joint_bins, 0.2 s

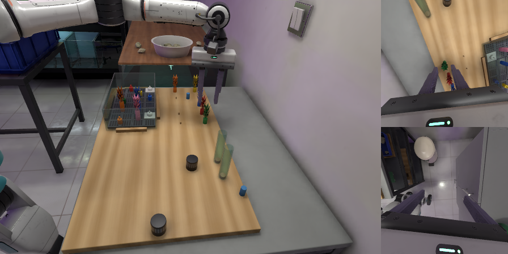R joints -32 126 30 88 121 -85 16, 460 -420 233, 0 0 -100, 0 -100 0, 128. L joints 97 48 -100 51 -83 90 95, 572 462 120, 0 0 -100, -100 -4 0, 42. Torso joints 351. Base. Camera 542 -206 486, -3 81 -59, 100 8 6

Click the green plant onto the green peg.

128 128 128 128 128 128 128 255 127 127 128 126 128 128 127 85 128 128 128 128
